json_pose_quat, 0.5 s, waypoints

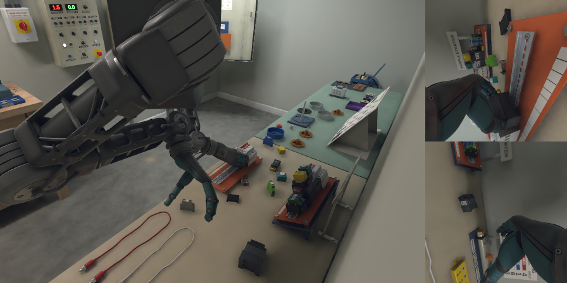R 34 -193 213, -34 -61 -72, 89 -45 -4, 96, tips 15 -12 123, 21 106 124, 4 106 125, -13 107 122. L 250 234 60, 59 61 -53, -71 71 2, 52, tips 14 -14 125, 21 -81 125, 4 -81 125, -12 -82 122. Base. Camera 40 -648 687, 10 85 -51, 99 -10 2
{"right": {"position": [0.034, -0.193, 0.213], "rotation": [0.181, 0.783, 0.494, -0.330], "gripper": 0.096, "thumb": [0.015, -0.012, 0.123], "index": [0.021, 0.106, 0.124], "middle": [0.004, 0.106, 0.125], "ring": [-0.013, 0.107, 0.122]}, "left": {"position": [0.250, 0.234, 0.060], "rotation": [0.445, -0.331, 0.810, 0.192], "gripper": 0.052, "thumb": [0.014, -0.014, 0.125], "index": [0.021, -0.081, 0.125], "middle": [0.004, -0.081, 0.125], "ring": [-0.012, -0.082, 0.122]}, "base": [0.000, 0.000, 0.000]}

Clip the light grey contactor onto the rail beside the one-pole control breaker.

{"left": {"position": [0.250, 0.238, 0.041], "rotation": [0.444, -0.330, 0.810, 0.194], "gripper": 0.038, "thumb": [0.021, -0.070, 0.099], "index": [0.020, -0.048, 0.117], "middle": [0.004, -0.062, 0.120], "ring": [-0.012, -0.073, 0.121]}}
